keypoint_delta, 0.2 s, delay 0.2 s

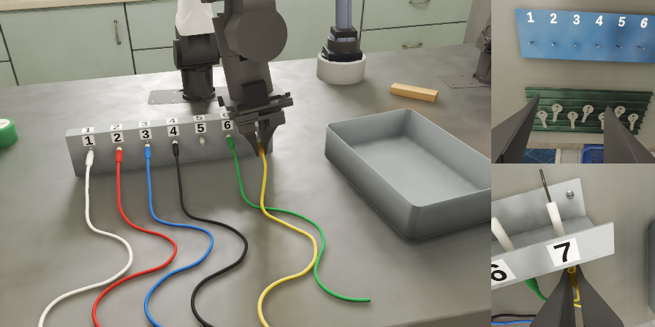R 11 338 583, 18 97 -17, 97 -15 18, 8. L 514 263 568, 1 100 -3, 100 -1 3, 75. Camera 1225, -1 53 85, 100 3 0

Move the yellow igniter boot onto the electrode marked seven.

R500500502507499501492501498 L500500500
